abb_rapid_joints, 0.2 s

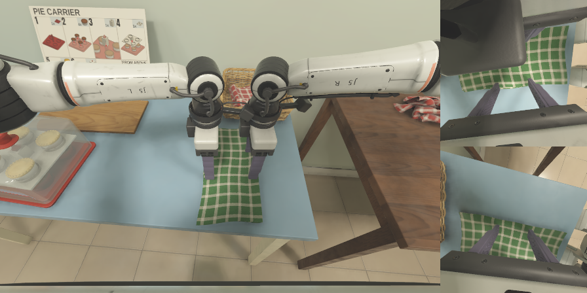R joints 97 26 -108 101 -86 75 163, 438 -89 853, 0 0 -100, -100 -1 0, 80. L joints 87 17 -95 94 -93 84 167, 437 28 853, -1 0 -100, -100 -1 1, 80. Torso joints 336. Base. Head 0 52. Camera 145 0 1298, 62 0 -79, 0 -100 0
T_ROB_R: MoveAbsJ [97.3,26.0,-107.9,100.7,-85.9,74.6,162.7], vmax, fine, tool0;
T_ROB_R: g_MoveTo 79.8;
T_ROB_L: MoveAbsJ [87.4,17.2,-95.4,93.9,-92.7,84.3,167.4], vmax, fine, tool0;
T_ROB_L: g_MoveTo 80.0;
Set_torso [335.7];
Set_base [0.0,0.0,0.0];
Set_head [-0.1,52.0];

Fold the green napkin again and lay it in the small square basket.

T_ROB_R: MoveAbsJ [96.6,26.0,-108.4,100.9,-87.2,73.6,162.9], vmax, fine, tool0;
T_ROB_L: MoveAbsJ [86.7,17.0,-96.0,93.9,-93.9,83.4,168.0], vmax, fine, tool0;
Set_base [0.0,-0.1,0.0];
Set_head [-0.2,52.0];
